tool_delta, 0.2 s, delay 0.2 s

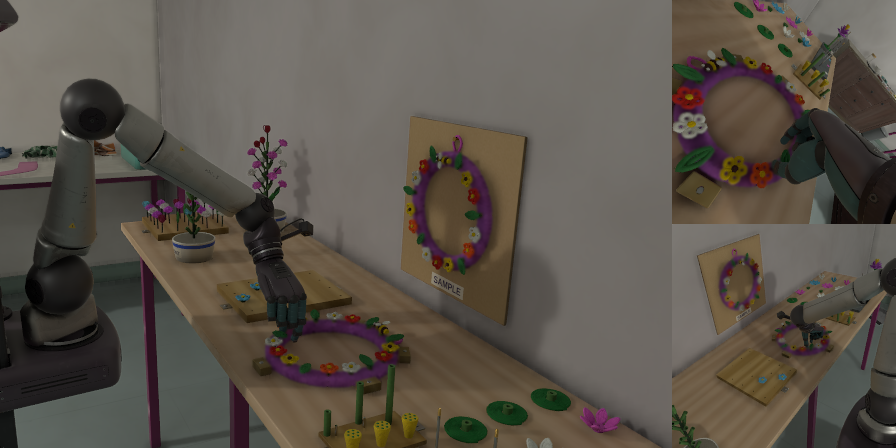R -72 516 1103, 0 100 0, 55 0 -83, 15, tips 15 26 125, 15 69 125, 6 43 74, -10 41 66, -22 39 59. Base. Camera 557, 1 26 96, 100 -3 0

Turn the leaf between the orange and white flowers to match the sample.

R503503500500500500501t501500500i500499500m500500499r500500500l500499499 B500500500
